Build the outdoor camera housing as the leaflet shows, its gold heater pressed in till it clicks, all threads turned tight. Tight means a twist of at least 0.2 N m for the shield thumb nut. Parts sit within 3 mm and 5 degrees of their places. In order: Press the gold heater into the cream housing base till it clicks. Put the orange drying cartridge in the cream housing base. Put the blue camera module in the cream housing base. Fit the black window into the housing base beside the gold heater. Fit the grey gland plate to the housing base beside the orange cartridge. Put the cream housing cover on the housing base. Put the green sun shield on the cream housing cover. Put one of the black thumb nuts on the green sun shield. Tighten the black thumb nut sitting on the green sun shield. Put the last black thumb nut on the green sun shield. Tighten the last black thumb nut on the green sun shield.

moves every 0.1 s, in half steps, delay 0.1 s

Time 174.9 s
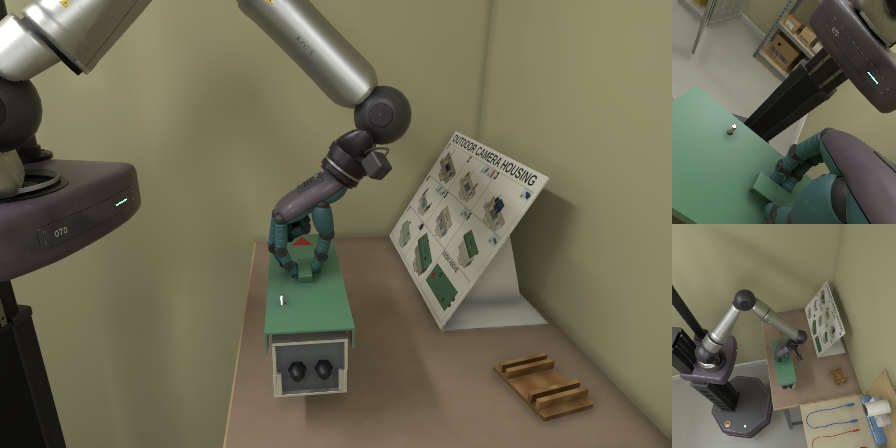C521 R486574406500600505401501486017t515529625i524561626m507561626r490543556l478542551e452462430

R498472502500490500500t500491499i500511499m500512499r500499502l500499501
R498448508500478500500t500486499i500516499m500516499r500498504l501497503
R497438528500458500500t500490500i500512500r500499503l501498505
R498444550498438500500m500506500r500499506
R499462578498426500500
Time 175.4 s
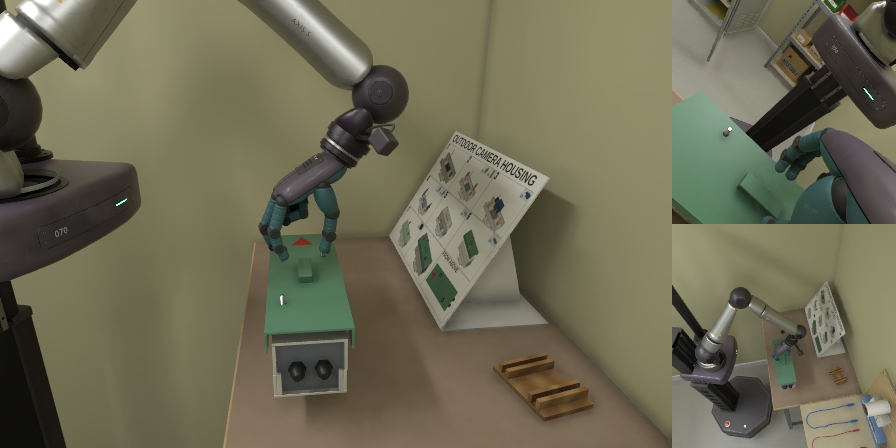C521 R486566409500600505404501471046t515516624i524577625m507578625r490541560l479539555e448458431

R498478598498422500500r500499505l500500502
R497492612498420500500r500500502
R497502620498420498500r500500502l500500502
R496506624498420498500
R496508626500420498500l501500502
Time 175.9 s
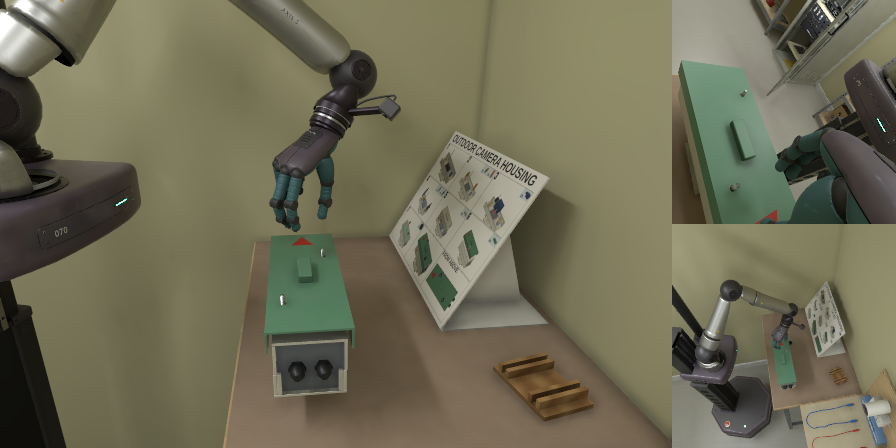C521 R486563430498600503435500424048t515515625i524578625m507578625r490540566l478539558e437455440

R496508626500420498500
R496508626500420498500
R496510624500420498500
R495512622500420498500
R495520614500420498500
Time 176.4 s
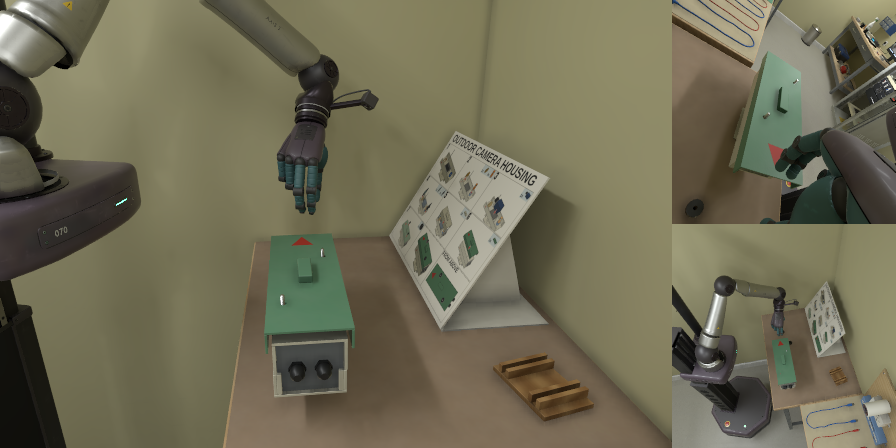C521 R486565456498600501487500401048t515515625i524578625m507578625r490540566l479539559e428458451

R495528602500420498500
R496546584500420498500
R497560568500420498500
R498580546500420498500
R497596530502420498500
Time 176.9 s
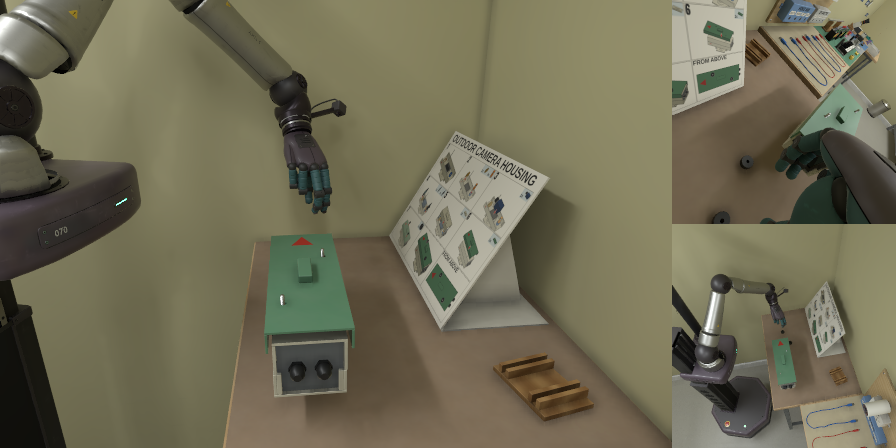C521 R486574475498600499543500410048t515515625i524578625m507578625r490540566l479539559e422462458

R497610514502420498500
R498616504502422498500
R496610500502428498500
R496596496502440498500
R496562496502460498500
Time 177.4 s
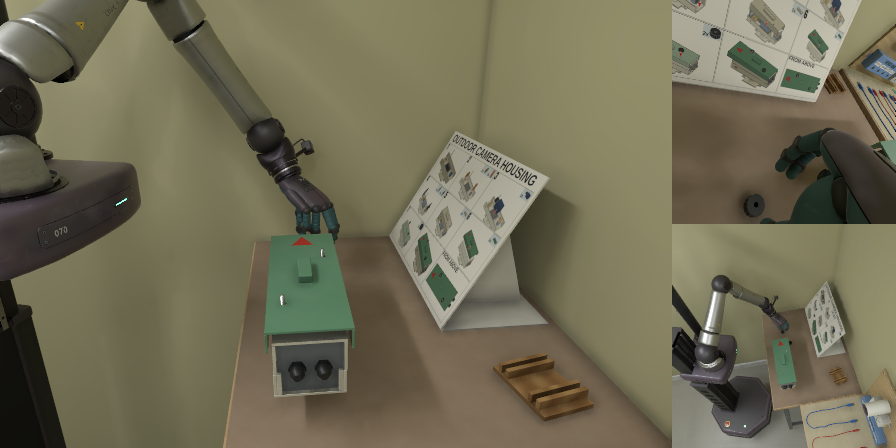C521 R486596479500600499584500446048t515515625i524578625m507578625r490540566l479539559e419470466

R498532494
hold
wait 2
R498498498500500500500
R498504498t500506500i500495500m499495500
R498516496
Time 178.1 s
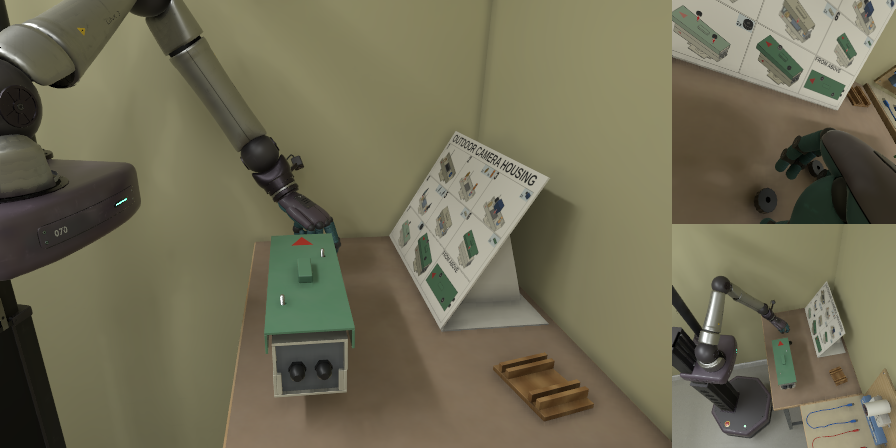C521 R486603478500600500591500457048t515515625i524578625m507578625r490540566l479539559e417476470

R500528496i500495500m500495500
R500534496t499505499i500495500m500495500
R498530498t499505500i500495500m500495500
R498522498i500495500m500495500
R498512498t500504500i500495500m500495500
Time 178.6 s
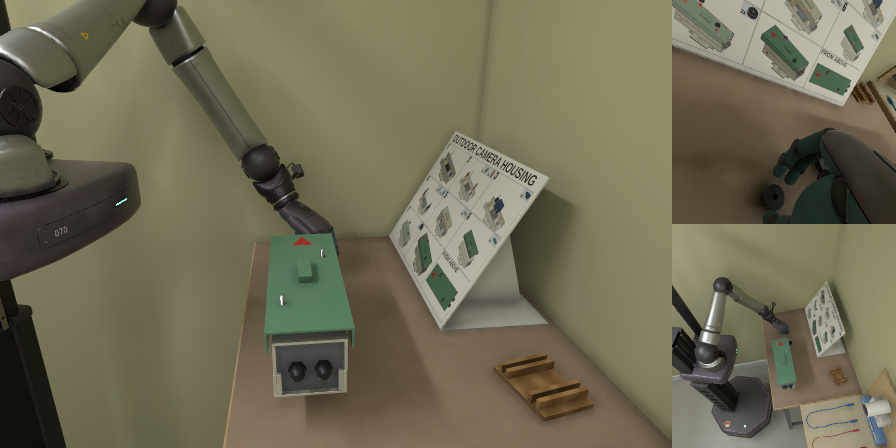C521 R486608478500600500591500458031t515523624i524570625m506570625r490540566l479539559e417480472

Rt500505500i500495500m500495500
Rt500505500i500495500m500495500
Rt500505500i500495500m500495500
Rt500501500i499499500m500499500
Rt501506498i499498499m500499499r500500499
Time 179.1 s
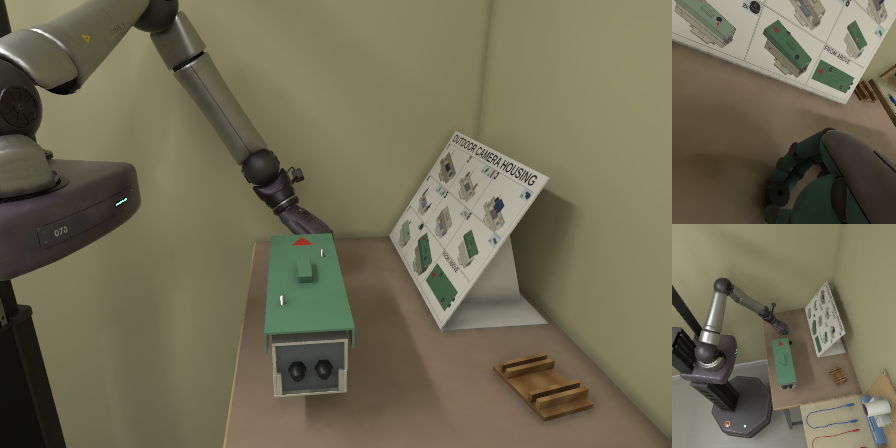C521 R486609478500600500591500457020t515528625i524563626m506563626r490540566l479539559e417482473

Rt501511497i499497499m500497498r500500497l500500498
Rt501513496i499494498m500495498
R498494500500498500500t501511497r500500497l501500497
R498468500500486500500t501511497i499493498m500494498r500500497
R500434498500468500500r500500497l501501497
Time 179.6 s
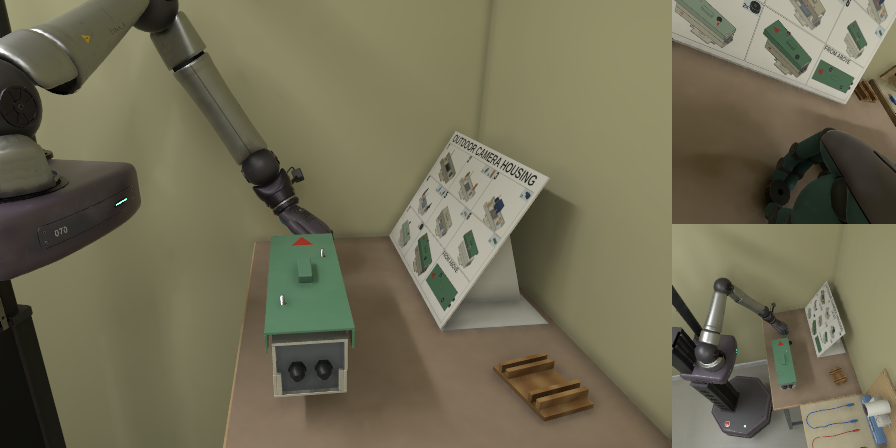C521 R486609478500600500591500458018t515530624i524564625m506564625r490540563l479539557e417482473

R500402498502448500500r500500497
R500388494500434500500
R499386486500426500500r500501497l500500498
R499392474500422500500
R500406456500422500500e436468489
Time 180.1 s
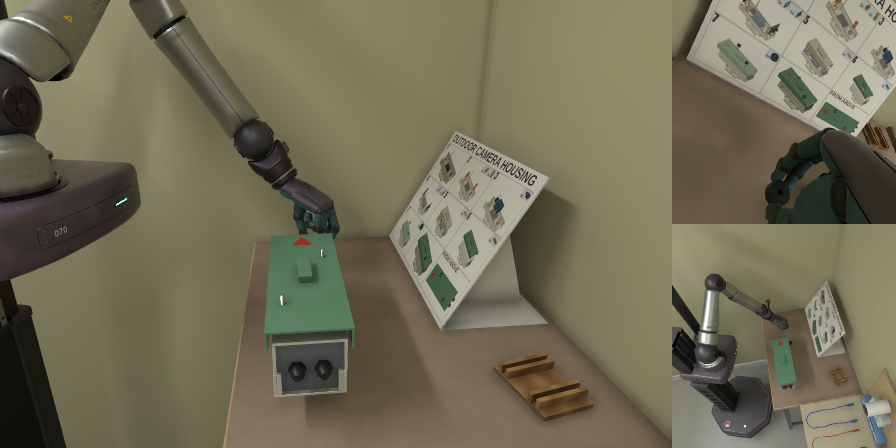C521 R487592478500600500600500492018t515530624i524563625m507563625r490541559l479540554e410467467

R503416442500422500500r499501498l500501499e448492502
R505430424500422500500e480502505
R508440410500420500500e524498493
R511450394502420500500r500501499l500501499e567492481
R513458384502420500500e598488468
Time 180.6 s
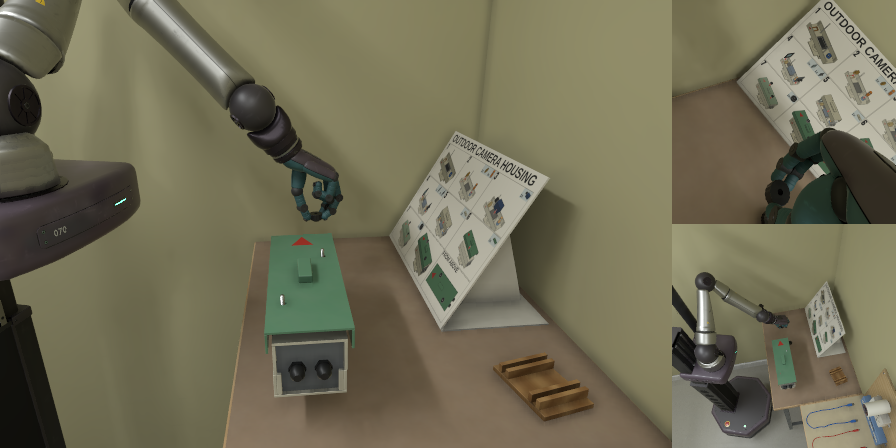C521 R488575466500600499589500546018t515530624i524563625m507563625r490542557l479541552e402463465

R513462380502420500500e614490457
R513464378502420502500e622494449
R511466378502420502500
R511468380500422502500
R511478388500422502500
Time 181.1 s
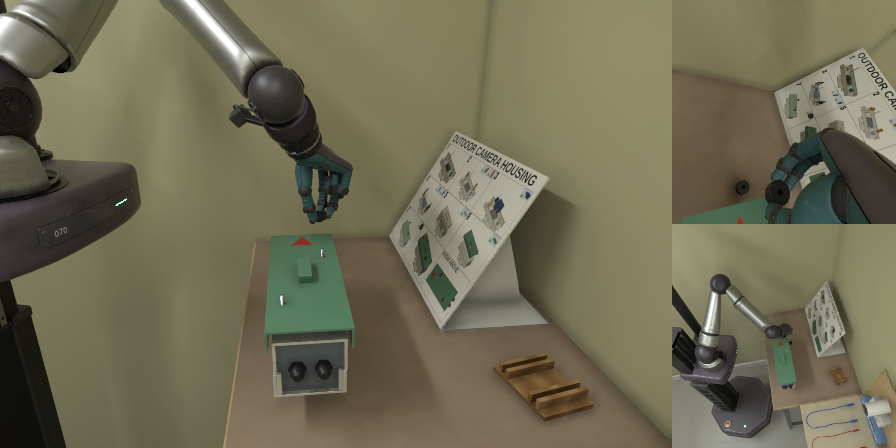C521 R491567442501600500549500587018t515530624i524563625m507563625r490542556l478542551e424461456

R511492398500422500500
R508512420500426502500e594540458
R505526444502436502500e577546471
R501526470502458502500
R499516486
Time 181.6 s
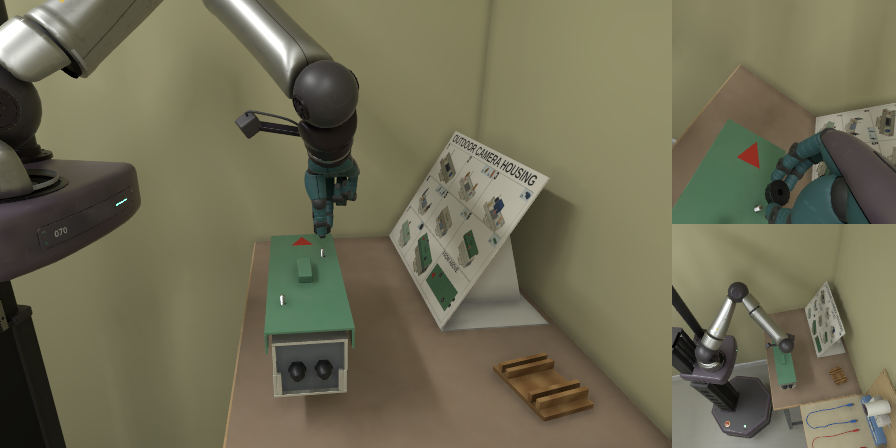C521 R493566423500600500498500600018t515530624i524563625m507563625r490542556l478542551e444466446

hold
hold
hold
hold
R498506498498500498500
R498510496
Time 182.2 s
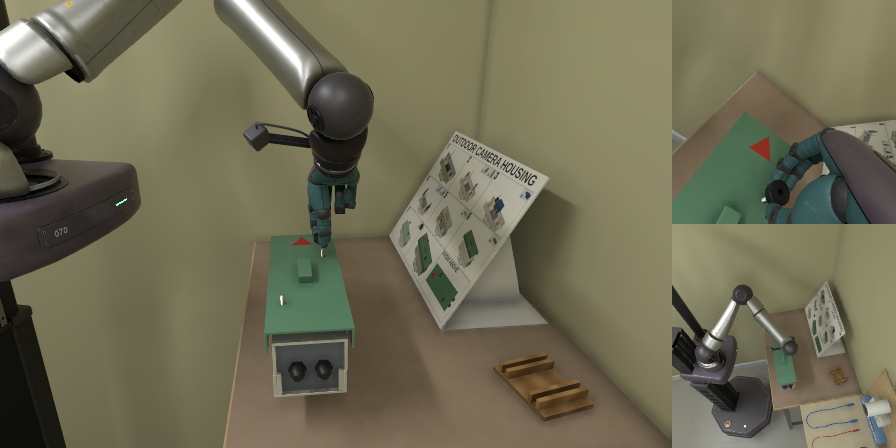C521 R493568421500600501489499599018t515530624i524563625m507563625r490542556l478542551e447469445

R496512498
R498508498
R498506498
R498504498
R498504498
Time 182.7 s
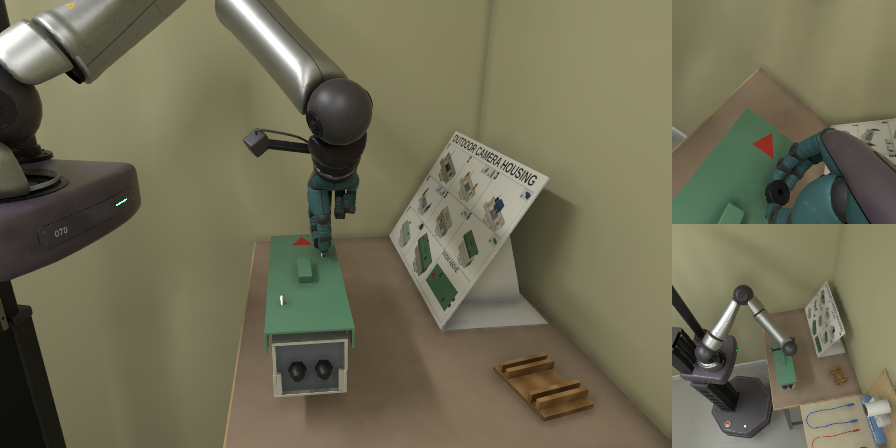C521 R493570421500600500489500599018t515530624i524563625m507563625r490542556l478542551e448470445

R496504498
hold
hold
hold
R498502498t500510497m499494498
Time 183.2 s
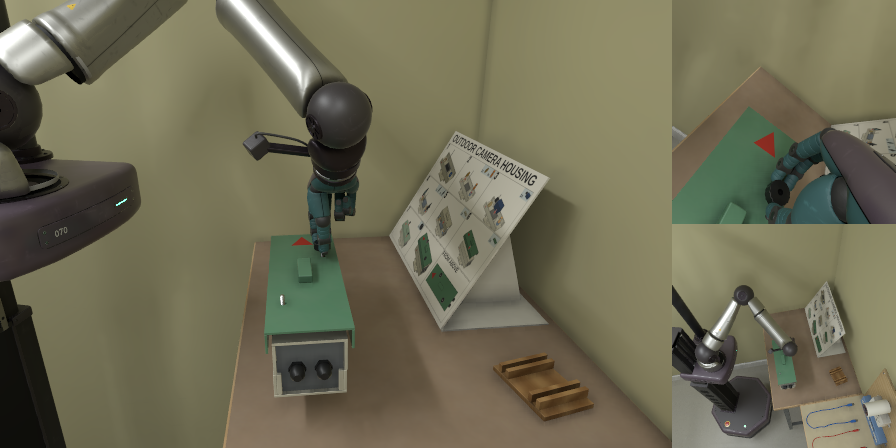C521 R493571421501600500489500599018t515530624i524563625m507563625r490542556l478542551e448470445

R498506498
R498508498
R498508498502506500500
R496506498502544498500
R496502498500586498500e465476514
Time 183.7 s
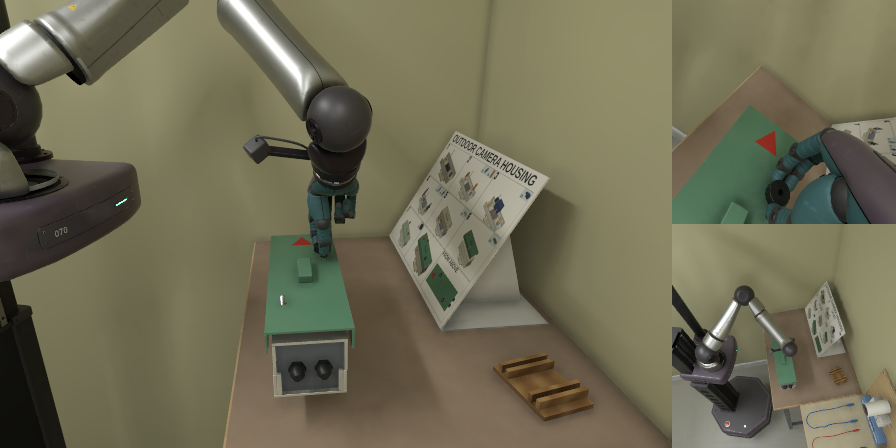C521 R493572421500600500489500599018t515530624i524563625m506563625r490542556l478542551e449471445

R496500500500618498500
R496500500500624500500
R496500498500592500500e445476528
R496500496500552500500
hold
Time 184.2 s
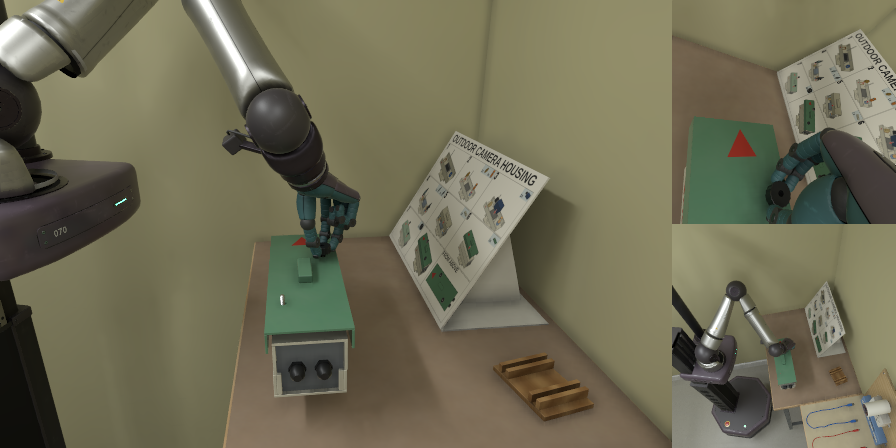C521 R493573421501600500555500583018t513529624i524562625m506563625r490542556l478542551e439465449

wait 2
R498500498
Rt501506499i500498499m500497499
Rt499500500i500499500m500499500
Rt500498500i500502500m500502500
R498500500t500496500i500504500m500504500
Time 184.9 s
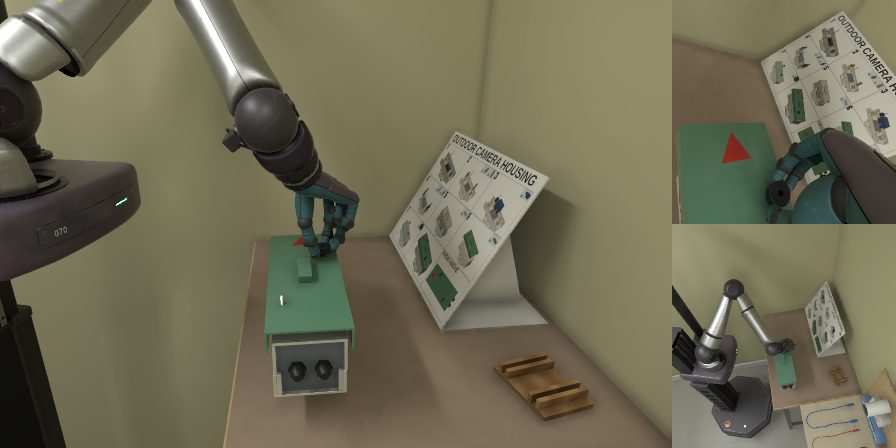C521 R493573421501600500562500578020t513528624i524563625m506563625r490542556l478542551e438464450

R500498500502500498500t501490500i500511500m500511500r500499502l500499501
Rt501479500i500523500m500523500r500497503l501497503
R500496502t501483500i500519500m500519500r500498506l501498505
R500496504504500498500t501487500r500499504l500499503
R502498504t501488500r500500503l500500502
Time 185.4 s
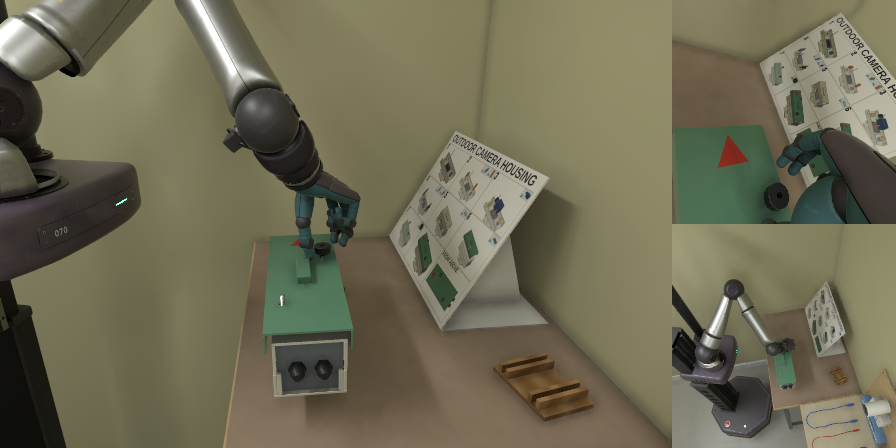C521 R493573422501600501562499578056t515515624i524585625m506586625r490540561l479539555e438464450

R502496502504500496500t501489500r500500502l500500502
R502498502504500496500t501489499r500500502
R502498502504500496500t501490499r500500502
R502498502504500498500t500491499r500500502l501500502
R502496504504500498500r500500502
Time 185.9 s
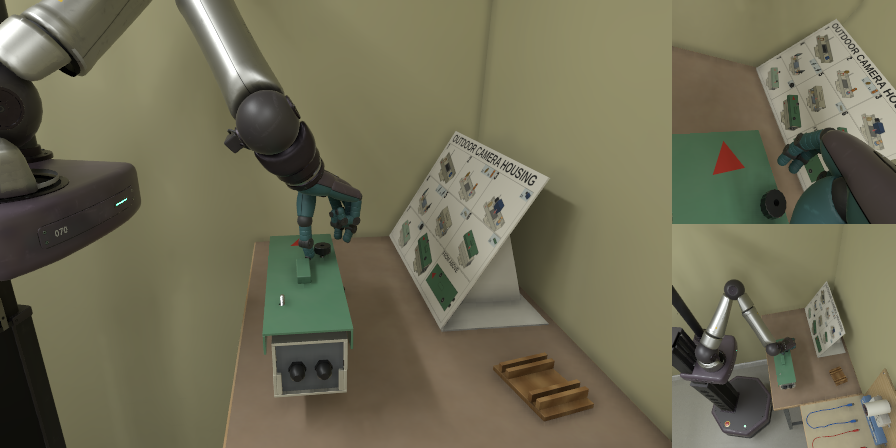C521 R494572423504600503562495578065t515507624i524587625m506587625r490540564l478539557e438464449

R502496504504500496500
R502496504504500496500t500495500r500500501l500500501
hold
R500498502t500499500
R498498500502500500500t500501500
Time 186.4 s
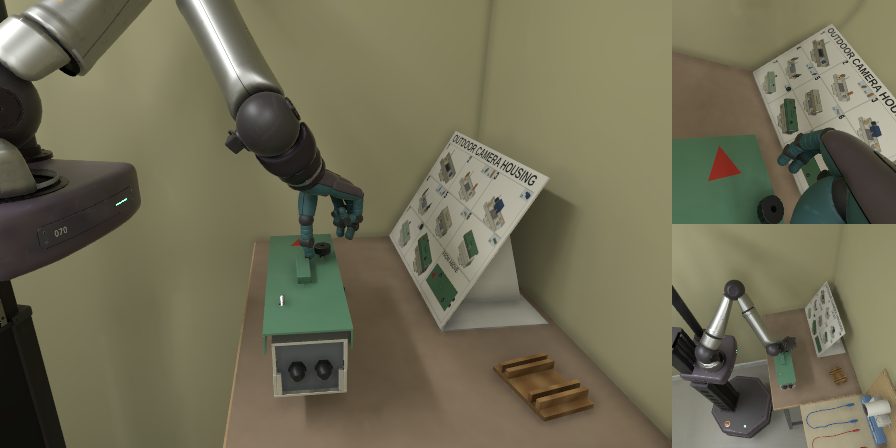C521 R495572425505600506562492578071t515501624i524587625m506587625r490540566l479539559e439464449

Rt500503500
Rt500505500
hold
R500498500
R506498508
R511500517
R505500524
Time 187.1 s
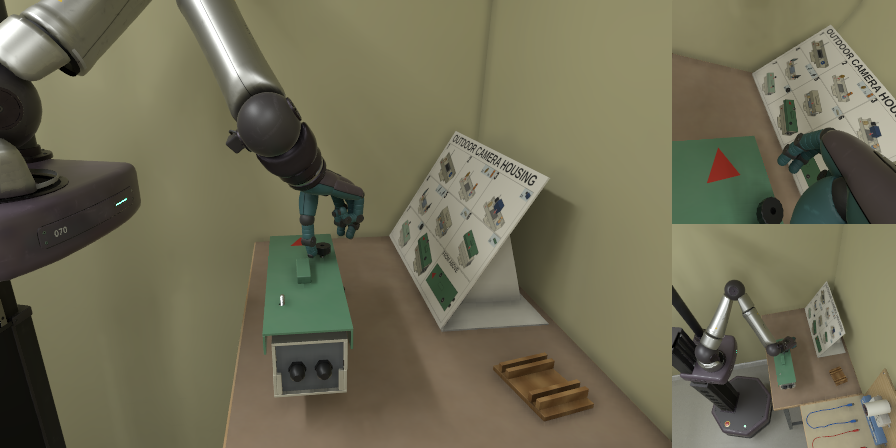C521 R496572425505600507562492578066t515506624i524587625m506587625r490540566l479539559e439464449

R497500526
R495498528t500505501
R499498528502500498500t500507501e483502515
R509498524t501510501
R517498519t500513501
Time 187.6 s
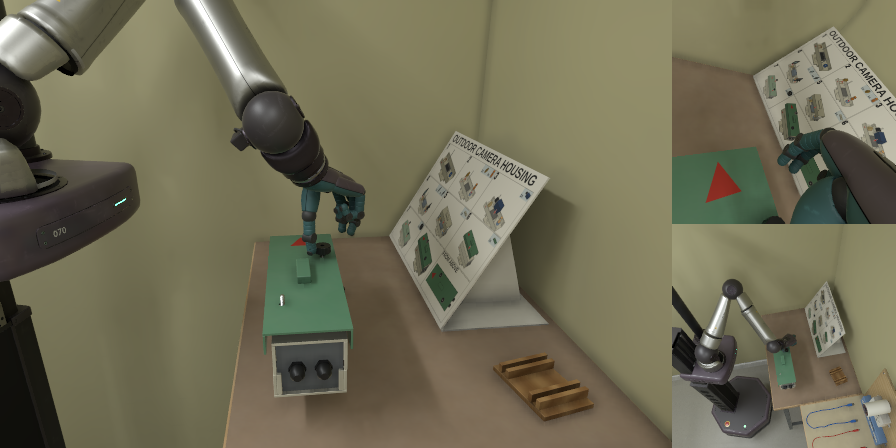C521 R496572430505600506562492578073t515499624i524587625m506587625r490540566l479539559e436463450

R526498507t498515501
R528498495t495514500
R527498481t493509499
R521500473t492503499
R511500470t493497500
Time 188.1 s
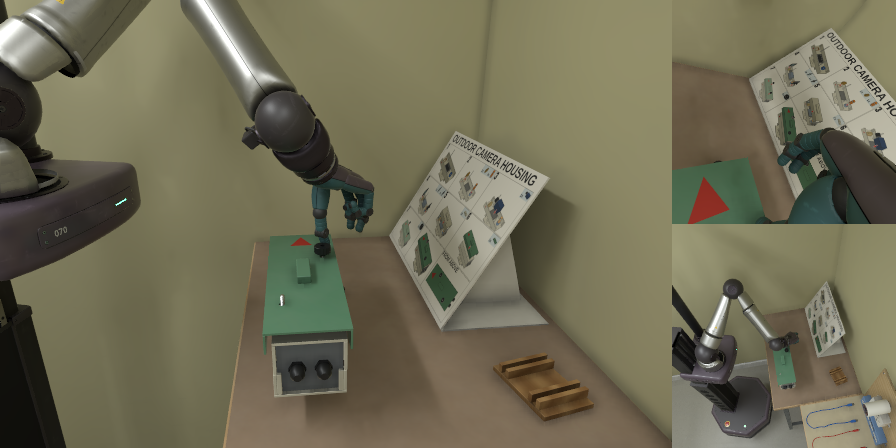C521 R500572432505600507562491578056t519516624i524587625m506587625r490540566l479539559e437465451

R501500470t494493500
R489500475t497491500
R479498481t499490500
R472500489t501489500
R468500499t504489500
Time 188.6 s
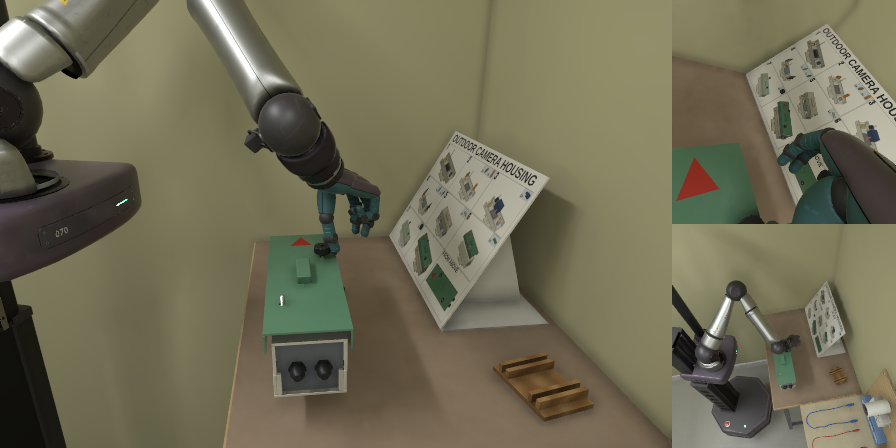C521 R501572427506600507562491578057t509514624i524587625m506587625r490540566l479539559e440465449

R469500511t506491500
R473498519t509494500
R483498525t510499501e477498517
R495498530t511502501
R507500526t508506501
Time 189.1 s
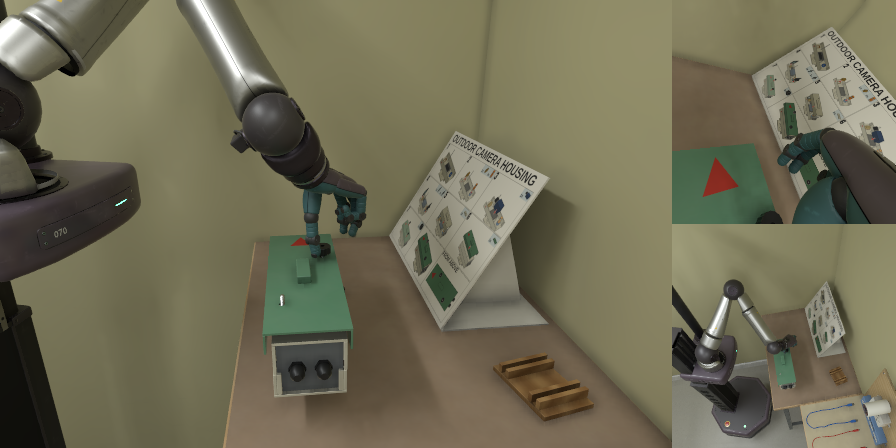C521 R496572428506600507562491578073t512499624i524587625m506587625r490540566l479539559e437464450

R517500519t504508501
R522498505t501510501
R526498495t498510500
R525498485t494510500
R523498477
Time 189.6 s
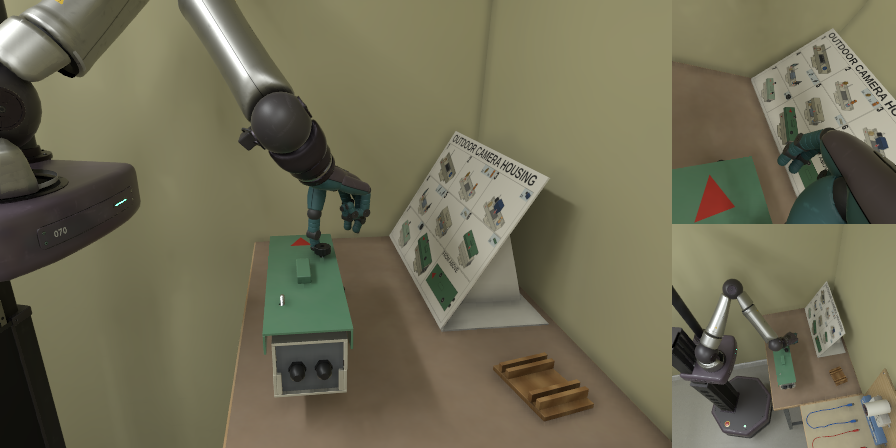C521 R499572432505600507562491578068t525504624i524587625m506587625r490540566l479539559e436465451

R515498471t489503500
R504500466t486498500
R491502470t486492500
R479502477t489488500
R472500489t494486500
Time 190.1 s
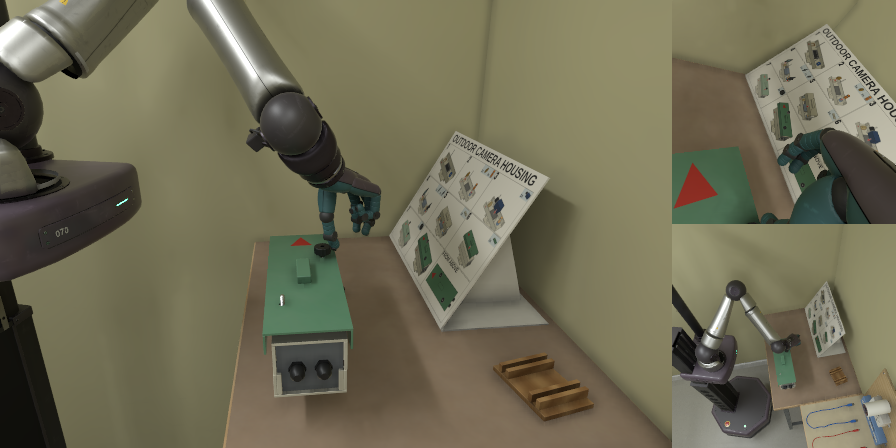C521 R502572428505600507562491578053t514519624i524587625m506587625r490540566l479539559e440465449

R468500499t500487500
R471498511t504490500e481496513
R475500519t506495500
R485500525t509498501
R495500526t510502501
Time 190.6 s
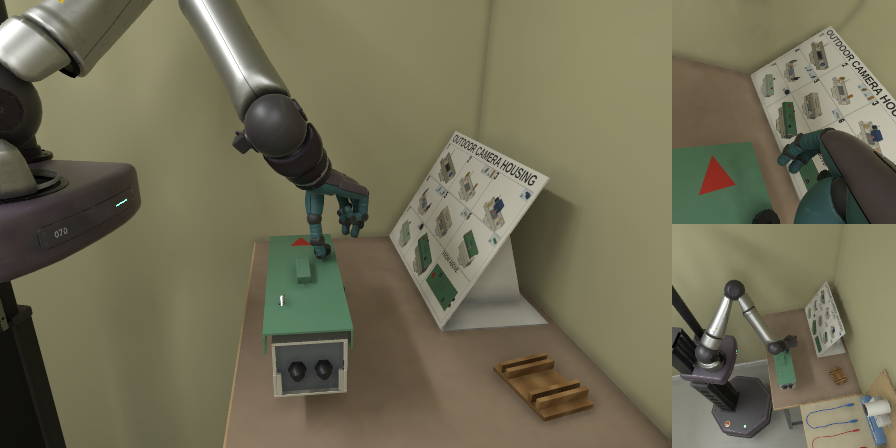C521 R497572428506600507562491578071t506501623i524587625m506587625r490540566l479539559e438464450

R507498524t511505501
R517498521t508509501
R524498509t504511501
R528498497t499512500
R527498483t496511500
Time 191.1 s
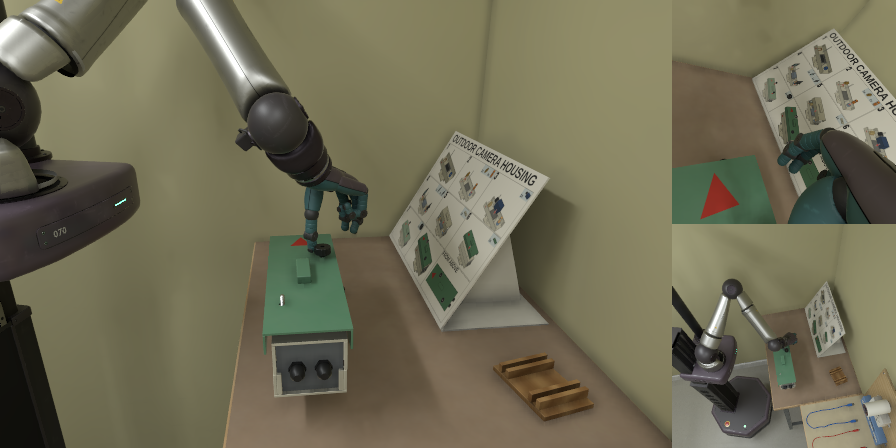C521 R498572432505600507562491578072t522500624i524587625m506587625r490540566l479539559e436465451

R523498475t492509500
R515500471t489503500
R503500468t487498500
R491502472t487492500
R479502477t490488500
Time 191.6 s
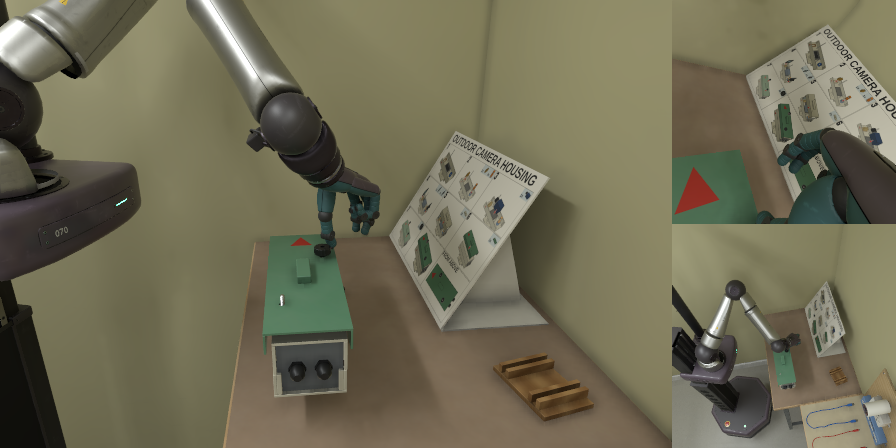C521 R502572429505600507562491578052t519519624i524587625m506587625r490540566l479539559e440466450

R473500487t494485500
R468500495t500486500e490498508
R468500493t504488500
R471500485t507492501
R479498485t508497501
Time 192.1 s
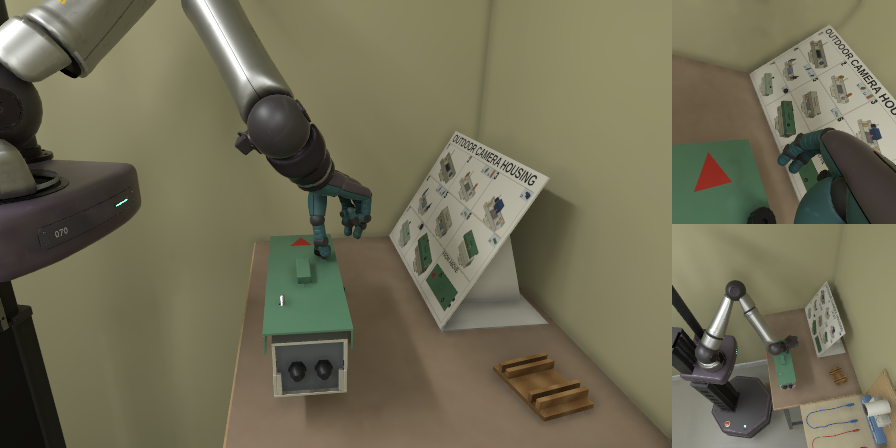C521 R498572426506600507562491578068t506504623i524587625m506587625r490540566l479539559e439465449

Rt505503501
Rt503506500
hold
hold
Rt500501500
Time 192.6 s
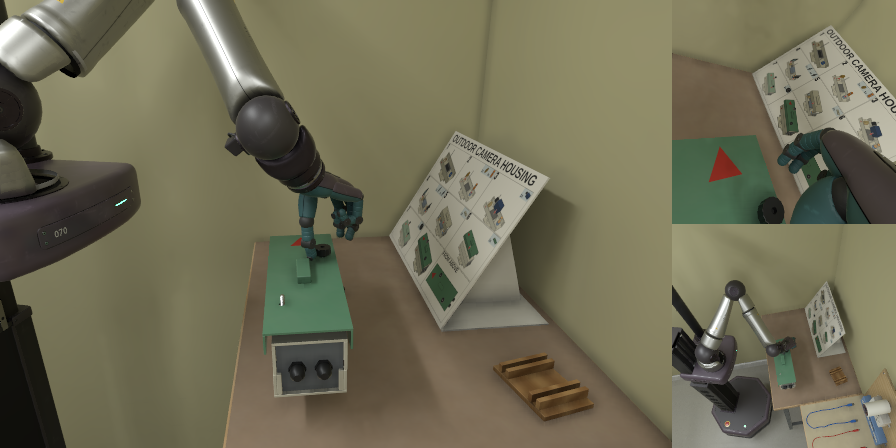C521 R495572425506600507562491578065t515506624i524587625m506587625r490540566l479539559e439465449

R502498502
R510498510
R511498521
R501500524
R495500526
R495500528t501507501
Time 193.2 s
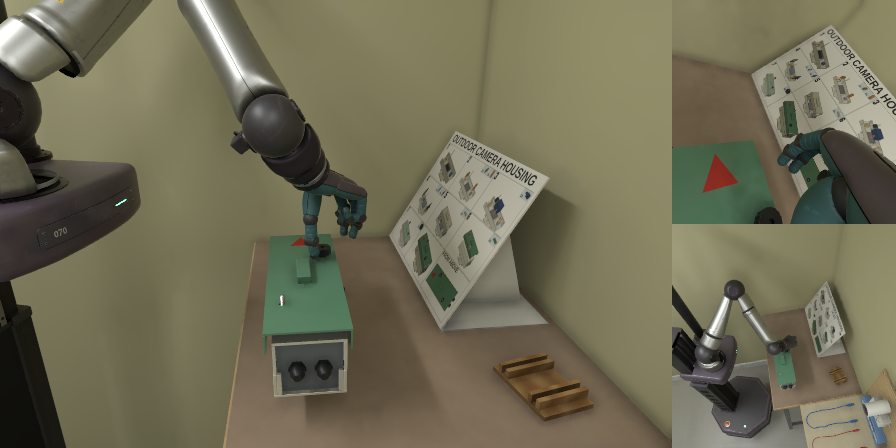C521 R496572427505600507562492578071t513501624i524587625m506587625r490540566l479539559e438465450

R503500528t502509501
R513498525t501511501
R521498515t500513501
R528500501t497515500
R527500489t494512500
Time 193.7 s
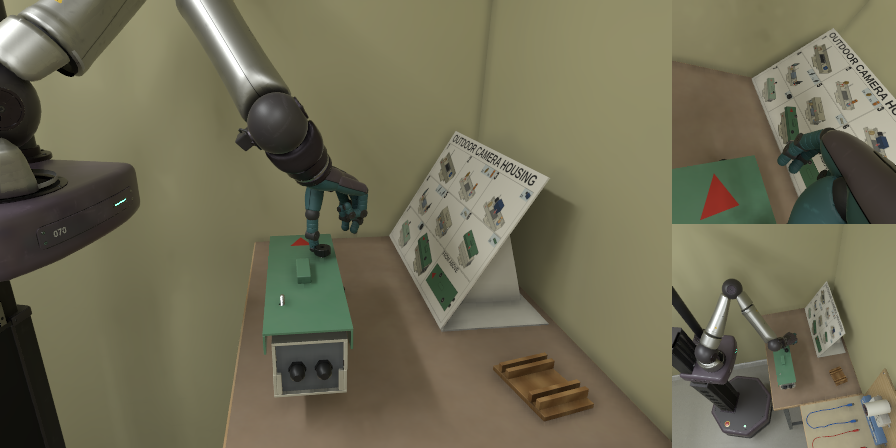C521 R498572432505600507562491578067t521505625i524587625m506587625r490540566l479539559e436464451

R525500477t491508499e522514497
R515500471t490501500
R505500468t492496500
R493500472t495493500
R483500479t498492500
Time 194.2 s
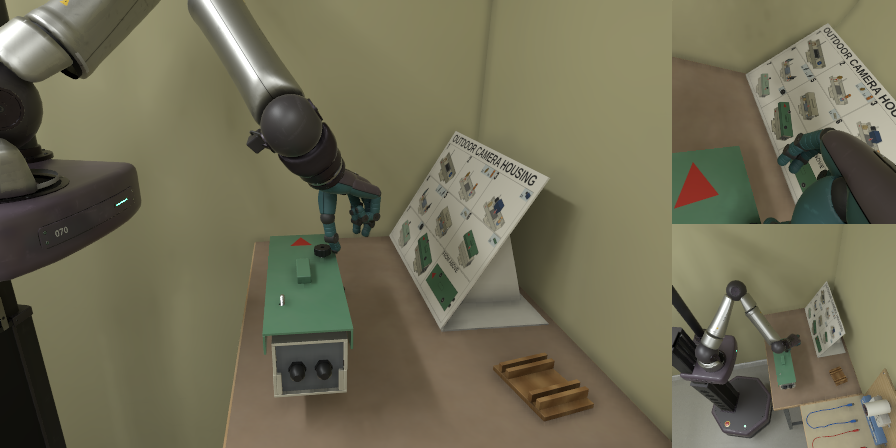C521 R502572428505600507562491578055t512517624i524587625m506587625r490540566l479539559e440466450

R477500487t501490500
R472500497t502492500
R470500507t505492500
R471498517t507493500
R479498523t509496501
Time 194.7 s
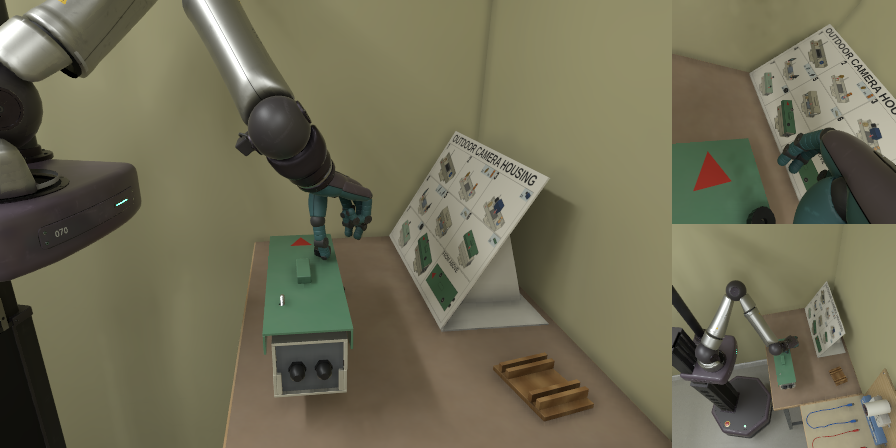C521 R498573427506600507562491578067t507505623i524587625m506587625r490540566l479539559e440465449

R489498528500500500500t511501501
R501500528t510504501
R511500525t508508501
R519498515t503510500e502510508
R526498503t499511500
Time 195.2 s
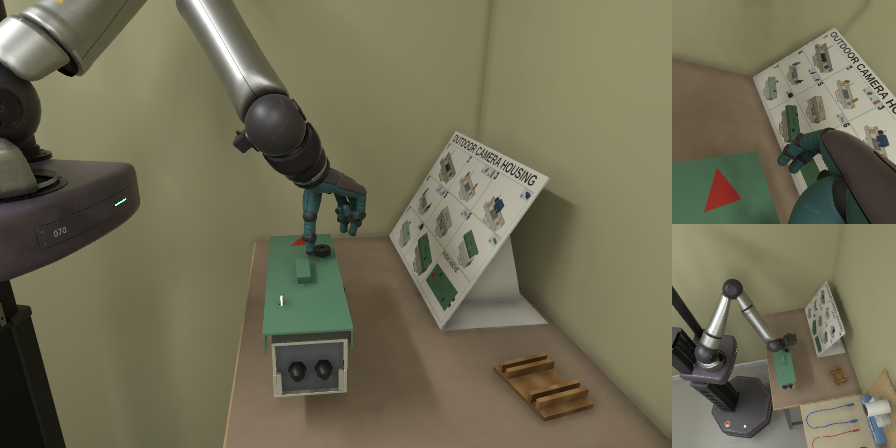C521 R497573431505600506562492578073t521499624i524587625m506587625r490540566l479539559e436464451

R526498491t496511500
R525498481t492509500
R519498473t490506501
R509500468t488500501
R497500468t486494500
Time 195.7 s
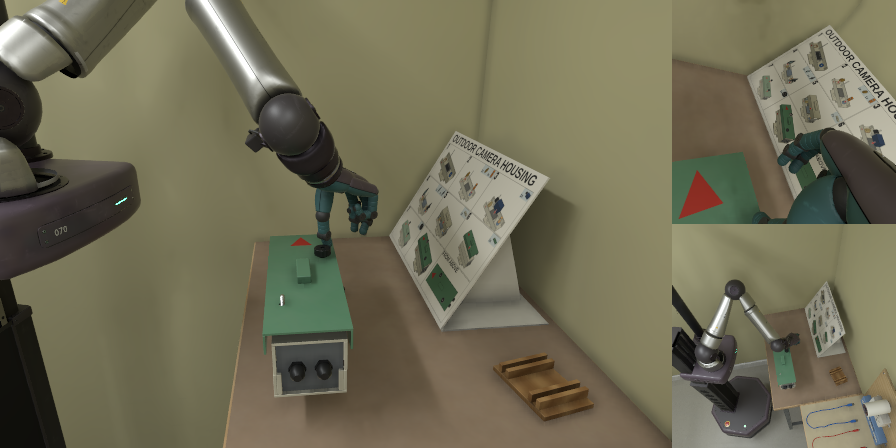C521 R501572430505600507562491578053t523518624i524587625m506587625r490540566l479539559e439466451

R485502473t487489500
R471502475t489484500
R459500478t496485500
R459498484t501489500
R472498491t504495500
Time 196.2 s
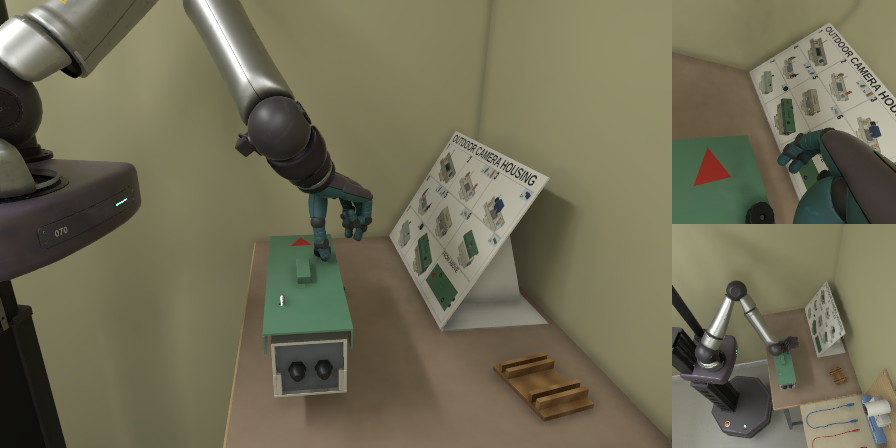C521 R498573425506600507562491578066t507506624i524587625m506587625r490540566l479539559e440465449

Rt506501500
Rt506504500
hold
hold
R494498496498500502500t500506500i500494500m500495500
R492500492496500504500
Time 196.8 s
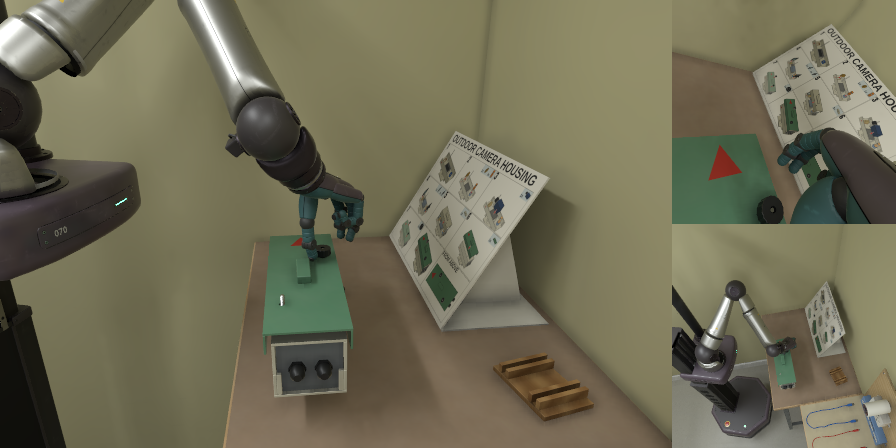C521 R495573424506600507562491578065t515506624i524587625m506587625r490540566l479539559e440464448

R492500490496500504500t500506500i500495500m500495500e496506510
R492500490494500504500t500505500i500495500m501495500e494506510
R492500490494500504500t500505500i500495500m501495500
R492500492496500504500i500495500m500495500
R492500492496500504500t500504500i500495500m500495500
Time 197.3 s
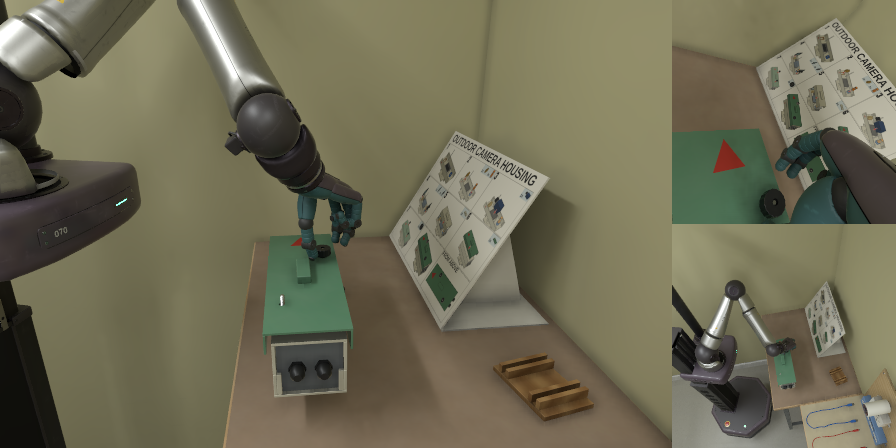C521 R494573423503600503562496578049t515515624i524578625m507579625r490540566l479539559e439465449

R492500494t500504500i500495500m500495500
R494500494496500502500t500504500i500495500m500495500
R494500494t500504500i500495500m500495500
R496500496498500502500t500503500i500495500m500495500
R496500496t500504500i500495500m500495500
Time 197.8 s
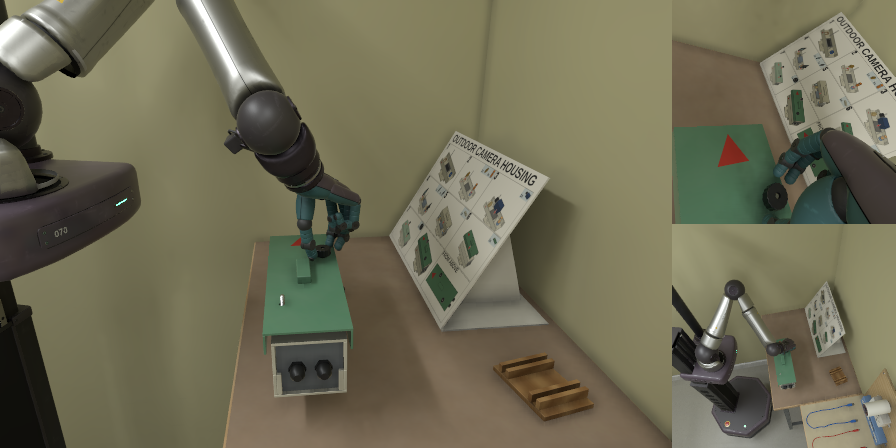C521 R493573422501600501562499578035t515520624i524570625m506571625r490540566l479539559e438465450

Ri500495500m500495500
Rt500504500i500495500m500495500
Rt500504500i500495500m500495500
Rt500504500i500495500m500495500
Rt500504500i499500500m500495500
